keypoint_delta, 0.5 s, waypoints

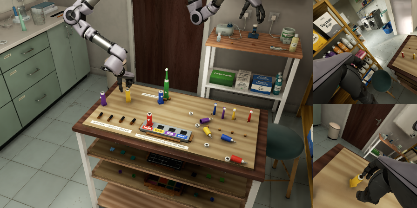R -180 823 1323, -1 100 -1, 50 2 87, 43, tips 15 18 124, 23 76 126, 5 76 125, -11 40 66, -27 38 59. L 534 492 1532, 0 100 0, -75 0 66, 96, tips 15 12 123, 26 -105 124, 5 -106 125, -16 -106 122, -40 -102 103. Base. Camera 953, 0 58 82, 100 0 0

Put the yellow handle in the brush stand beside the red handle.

R507504528495500504514498502t500500500i500500500m500500500r500500500l500500500 L500500500 B500500500
